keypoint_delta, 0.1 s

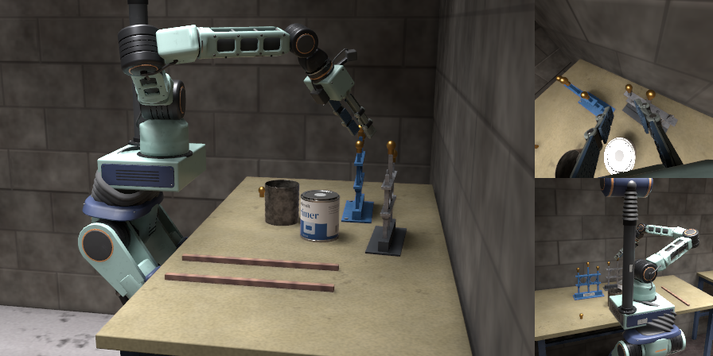R 228 252 1618, 55 76 35, 56 -3 -83, 48. Base. Camera 533, 0 23 97, 100 0 0

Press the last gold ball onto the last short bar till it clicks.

R483519539471509504486508516 B500500500
